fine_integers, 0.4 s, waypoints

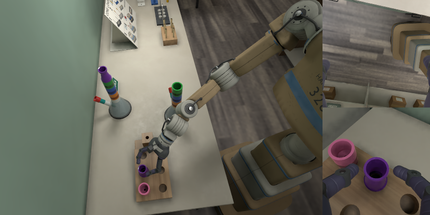R 631 -154 92, 73 27 -63, 34 -94 0, 48, tips 0 -33 146, 0 32 146. L 335 465 528, 0 0 -100, 0 -100 0, 126, tips 0 75 146, 0 -74 147. Base. Camera 594 71 888, -14 -51 -85, -94 34 -5
63084,-15412,9192,-26628,-4700,-12682,4771,0,-3253,14608,0,3178,14636,33536,46500,52779,31403,10,-21,12610,0,7454,14603,0,-7407,14654,0,0,0

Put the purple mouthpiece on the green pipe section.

63364,-15334,7179,-26644,-4699,-12700,3162,0,-2356,14610,0,2327,14636,33565,46531,52760,31412,10,-26,12610,0,7454,14603,0,-7407,14654,0,-4,0
